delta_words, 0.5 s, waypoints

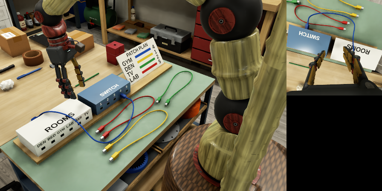R -248 532 750, 15 99 -5, -35 1 -94, 68. Base. Camera 670, 0 60 80, 100 0 0

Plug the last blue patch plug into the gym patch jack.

R left 128 down 20 near 53 tipnear 1 ccw 11 tipright 4 B500500500
